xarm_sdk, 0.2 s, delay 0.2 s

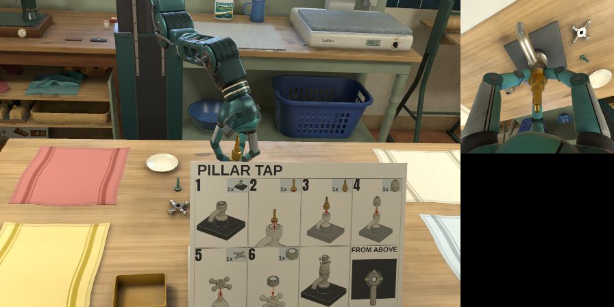R 580 178 149, 1 1 -100, -85 -53 -1, 30, tips 0 -22 151, 21 12 152, -22 12 152. Base. Camera 1394 -32 716, -81 19 -55, 19 98 7
arm.set_servo_cartesian([579.9, 178.0, 149.5, -179.5, 0.2, -58.1])
arm.set_gripper_position(175)
arm.move_thumb(0.0, -21.8, 150.7)
arm.move_index(20.8, 12.0, 152.1)
arm.move_middle(-21.5, 12.4, 152.2)
base.move(0.0, 0.0, 0.0)

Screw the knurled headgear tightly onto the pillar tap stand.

arm.set_servo_cartesian([577.8, 178.4, 148.8, -179.9, -0.1, -58.9])
arm.set_gripper_position(256)
arm.move_thumb(0.0, -31.4, 151.4)
arm.move_index(28.4, 16.1, 151.8)
arm.move_middle(-27.6, 15.4, 152.1)
